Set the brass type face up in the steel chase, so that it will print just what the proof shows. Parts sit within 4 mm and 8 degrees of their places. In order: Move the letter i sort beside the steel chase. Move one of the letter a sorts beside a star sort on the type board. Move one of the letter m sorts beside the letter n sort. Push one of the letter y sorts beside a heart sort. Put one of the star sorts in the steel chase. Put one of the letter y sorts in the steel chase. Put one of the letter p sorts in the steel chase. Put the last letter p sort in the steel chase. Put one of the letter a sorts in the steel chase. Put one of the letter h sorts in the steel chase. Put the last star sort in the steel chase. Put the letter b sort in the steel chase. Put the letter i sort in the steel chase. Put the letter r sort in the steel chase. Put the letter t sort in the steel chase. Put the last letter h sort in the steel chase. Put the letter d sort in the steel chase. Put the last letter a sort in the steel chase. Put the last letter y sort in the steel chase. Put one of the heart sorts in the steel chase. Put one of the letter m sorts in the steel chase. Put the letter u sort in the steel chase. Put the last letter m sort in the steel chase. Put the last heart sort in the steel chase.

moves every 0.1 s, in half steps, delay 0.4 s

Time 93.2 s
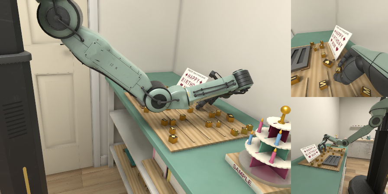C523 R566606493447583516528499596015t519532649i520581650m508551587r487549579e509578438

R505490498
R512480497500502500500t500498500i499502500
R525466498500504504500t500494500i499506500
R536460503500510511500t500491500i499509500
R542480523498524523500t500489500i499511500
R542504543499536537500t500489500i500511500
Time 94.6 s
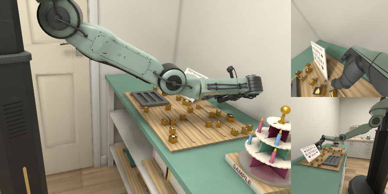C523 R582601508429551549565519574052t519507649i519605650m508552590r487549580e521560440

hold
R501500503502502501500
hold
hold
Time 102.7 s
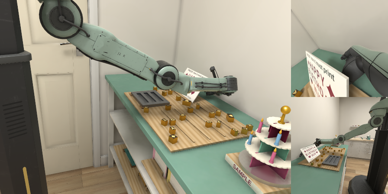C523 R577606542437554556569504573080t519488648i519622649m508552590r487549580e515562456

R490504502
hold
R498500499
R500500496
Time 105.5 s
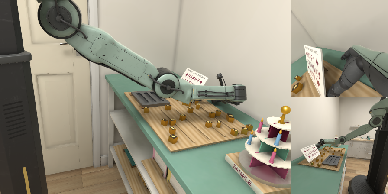C523 R581608523437554556569504573083t519485646i519622649m508552590r487549580e516566446

R505490498
R510484493
R511476490
R512470488
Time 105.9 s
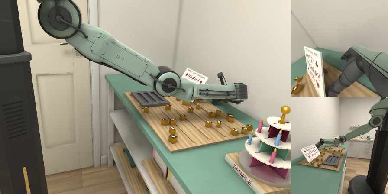C523 R582607524437554556569504573080t519488648i519622649m508552590r487549580e517564446

R511470490
R509474491
R508480493
R506486496
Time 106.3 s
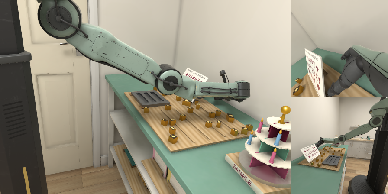C523 R584602522437554557569504572080t519488647i519622649m508552590r487549580e519562446

R503492497
hold
hold
hold
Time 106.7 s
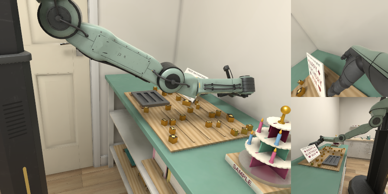C523 R586597520437554556569504572080t519488647i519622649m508552590r487549580e520560445

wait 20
R504494486497502497500t500506501i500498500
R508490473496504494500t500509501i500495501
R507490459493506490500t500512501i500492500
R503490449492506490500t500511500i500493499
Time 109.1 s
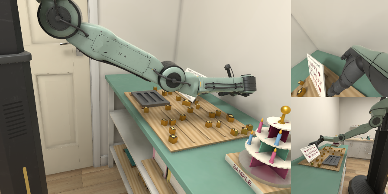C523 R587597520437554556569504573080t519488647i519622649m508552590r487549580e520559445

R494490449492506490500t500511500
R490490454492506490500t500511500i500495499
R491492467494504493500t500511500i500493500
R497494481497502497500t500511500i500490500
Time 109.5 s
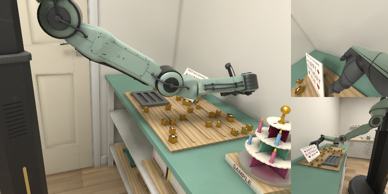C523 R588595513443560556572503570065t519499649i519613651m508552590r487549580e517567440

R499498493t500510500i500489500
Rt500510500i500489500
Rt500509500i500489500
Rt500509500i500489500
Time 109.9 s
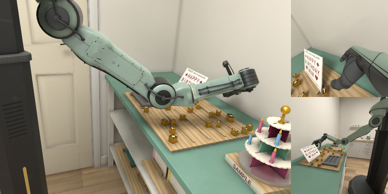C523 R587593504450566555575501566048t519512649i519605650m508552590r487549580e512574437

Rt500508500i500489500
R500496500t500501500i500497500m500500499r500500499
R500488500t500498500i500499500m500501500r500499500e502486501
R500476500t501500500i500498500r500499500e502472501
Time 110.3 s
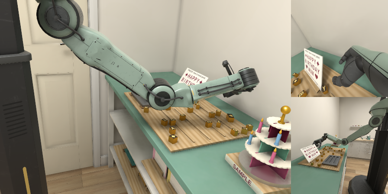C523 R587593503449566555575502567029t519524649i519591650m508552590r487549580e512574437

R500466500t501500500i500498500m500500501r500500501e502464501
R500460500t500505499i500495499m500500499r500501499e502460501
R500452500t500502500i500498500m500500501r500501500e502456501
R500446500i500498500m499500500e502454501
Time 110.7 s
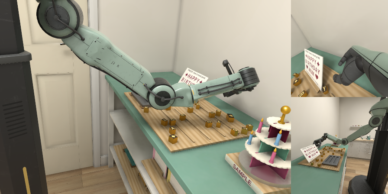C523 R587591504449566555574502567024t519526649i520586650m508553589r487548580e512571437

R500450500t500504499i500496499m500500499r500500499e502454501
R500456500t500509498i501491498m500500496r500500496e502456501
R500460500t500499500i500501500m500500501r500499500e500458500
R500460500t500501500i500499500m500500501r500500501e500458500
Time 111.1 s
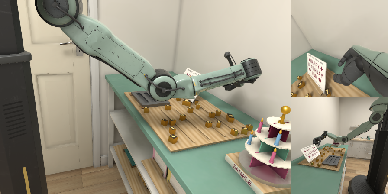C523 R587581503449566555575501567019t520529648i520582650m508552589r487549579e513562437

R500458500t500496501i499505501m500500503r500500503e500458500
R498456499e500458500
R498456499t500498501e500458500
R500458500e502456501
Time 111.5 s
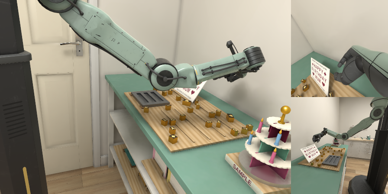C523 R587571503449566555575501567013t520533648i521579649m508552588r487548578e513552437

R500458500e502456501
R499458502e502456501
R499458502e500456500
R500456500e502456501
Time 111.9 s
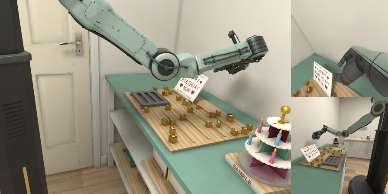C523 R587562503449566555575501567017t520531648i520582650m508552590r487549580e513543437

R500458500e502458501
R500458500e500458500
R500458500e500458500
R500460500e500458500
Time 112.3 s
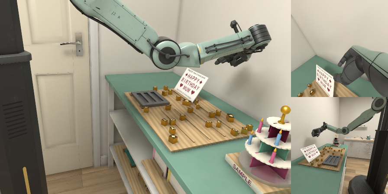C523 R587552504449566555574502567017t519530649i520582650m508552590r487549580e513533437

R500466500e500460500
R500474500e500466500
R498484499e500480500
hold
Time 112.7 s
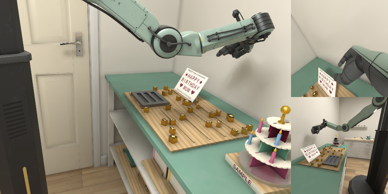C523 R587544504449566555575501567017t519530649i520582650m508552590r487549580e513526437

hold
R495504491498500499500
R487510481495500496500
R474520464494500493500
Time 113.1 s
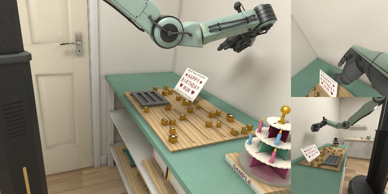C523 R587538503449566555574502567017t519530649i520582650m508552590r487549580e512519437

R465530451493500492500
R455540434489500491500
R446548421488500488500
R441552417488500488500
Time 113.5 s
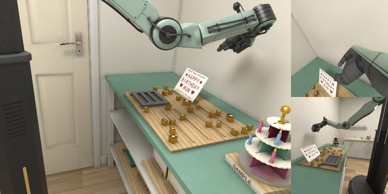C523 R585540500451569554575501567017t519530649i520582650m508552590r487549580e509524435

R442554415486500487500
R442552415486498487500
R441554417485498489500
R441554417485500489500
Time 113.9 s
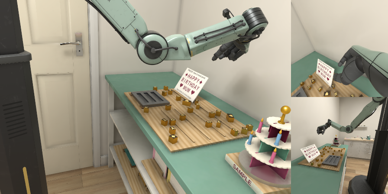C523 R575550484458577548575500566017t519530649i520582650m508552590r487549580e495537428

R444554416486500487500
R442554415486500487500
R441554417485500489500
R441554417483500488500
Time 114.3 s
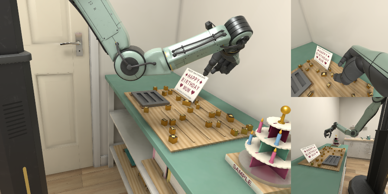C523 R563562465467586540576499565017t519530649i520582650m508552590r487549580e479548422

R444554416483500488500
R444556416486500487500
R441558417486500487500
R440558418485500489500
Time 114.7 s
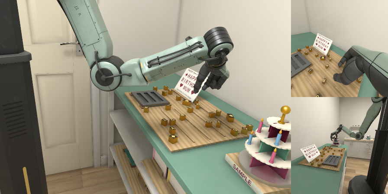C523 R550574446477592531576498565017t519530649i520582650m508552590r487549580e462555419

R445558423485500489500
R455556438487500490500
R466550458490500493500
R480538480
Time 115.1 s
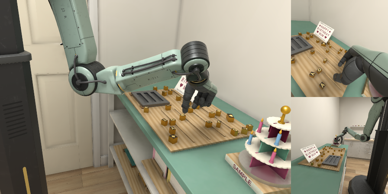C523 R538587427487597521577496564017t519530649i520582650m508552590r487549580e446558419

R492524494
R496512498497500501500
hold
hold
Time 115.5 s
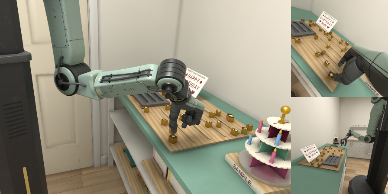C523 R529598415494599514577496564017t519530649i520582650m508552590r487549580e437559422

hold
R492508503t500502500
R485518509500502500500t500506499i500496499m500500498r500500498
R487522509t500502500i500500501m500501500r500499500
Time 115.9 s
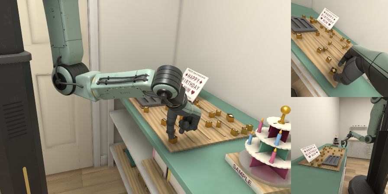C523 R529600414493599513577497564017t519530649i520582650m508552590r487549580e437559422

R493522506t500503500i500497501m500500501r500499500
R497516503t500503500i500497500m500500501r500500501
R499508502t500504500i501493500
Rt500504500i501493500
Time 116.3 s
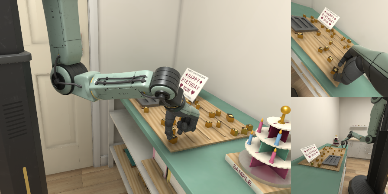C523 R527602415493599513577497564015t520532649i520581650m508552589r487549580e435559423

Rt500504500
R500500500t500501500i500498499
Rt500505498i500495498m500500498r500500498
Rt501509497i501491497m500499496r500500496
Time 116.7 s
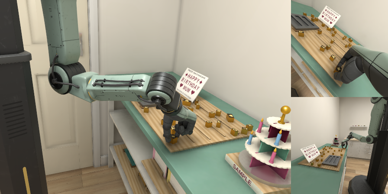C523 R526606416493599513577497564009t520537649i521577650m508552590r487548580e433559424

Rt501510497i502490497
R500498500m500500496r500500496
R500488500m500500496r500500497
R498474504m500500496r500500497
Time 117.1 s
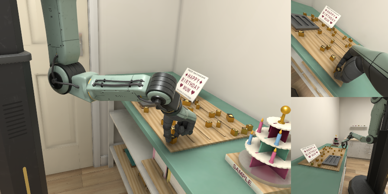C523 R526606416493599513577497564007t520537649i521575650m508553589r487548579e433559424

R498460519498502499500m500500496r500500497
R497454540498504499500
R496458573497504501500m500500496r500501497
R493468598495506502500
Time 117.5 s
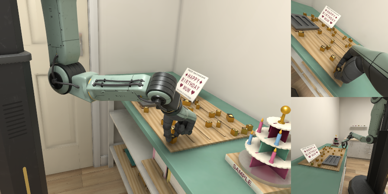C523 R526604416494599513577497564006t520538648i522574650m508552584r487548574e433559424

R493480604497506501500m500500497r500501497
R491488603499504502500
R491494603500504500500m500501498r500501498
R491496603502504501500
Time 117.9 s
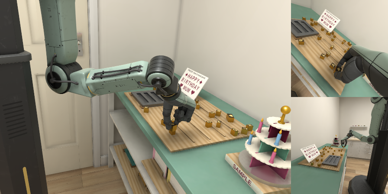C523 R525595428493599510579499561006t520538648i522574650m508552579r487549571e428559426

R489498607506502501500
R488498609509502500500m500501499r500502499
R487498608509502500500
R487498608510502498500
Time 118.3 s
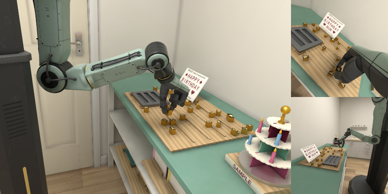C523 R523593451493599508581501558006t520538648i522574650m508553577r487550568e422559425

R485498607511504496500
R483500606509508495500
R483500602507510494500
R483500597505510494500
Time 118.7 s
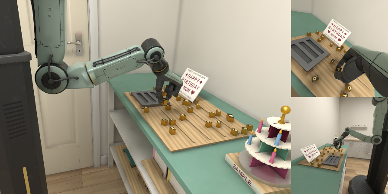C523 R520592475493599513582499557007t520538648i522574650m508554575r487552567e423559422

R481502597505512494500
R481506597503514493500
R482510593501516494500
R483520582501514494500t502510498
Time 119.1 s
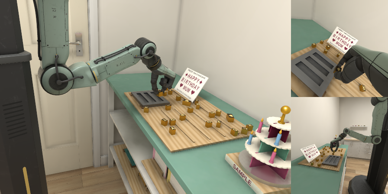C523 R516592498497598518585493552007t520538648i522574650m508554575r487552567e426559421

R486528566501512494500
R493530536
R497528512500502500500
R500518500
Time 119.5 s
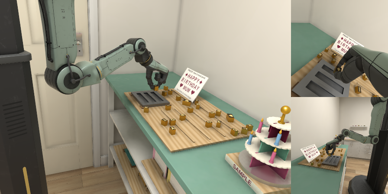C523 R512594519504598518590488542007t520538648i522574650m508554575r487552567e433559426

R501508498
hold
hold
hold
